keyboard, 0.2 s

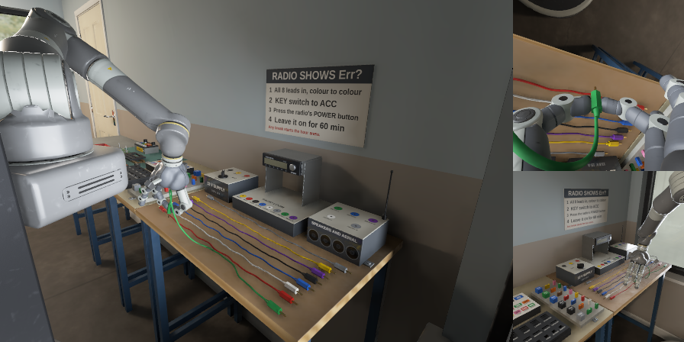R -283 393 840, -18 96 20, -86 -25 44, 8, tips 0 -20 157, 30 94 176, 0 11 160, -30 95 177. Base. Camera 1323, 0 29 96, 100 -1 0

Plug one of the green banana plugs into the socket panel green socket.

> d38 r39 w1 i2 q4 l2 x8
